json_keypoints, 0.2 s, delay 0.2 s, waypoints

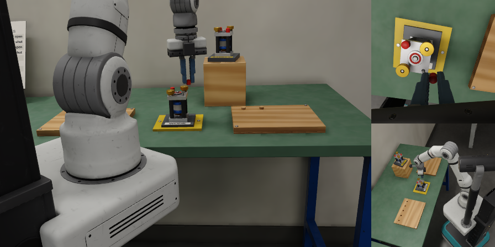R 511 147 150, 1 0 -100, 76 -65 1, 13. Base. Camera -334 -542 383, 72 61 -33, 63 -78 -4
{"arm": {"points": [509.5, 147.1, 269.8, 498.5, 157.4, 149.7, 523.2, 136.0, 150.0]}, "base": [0.0, 0.0, 0.000]}

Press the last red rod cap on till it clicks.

{"arm": {"points": [495.6, 157.3, 271.7, 488.7, 164.4, 151.7, 502.8, 150.2, 151.8]}, "base": [0.1, 0.0, 0.000]}
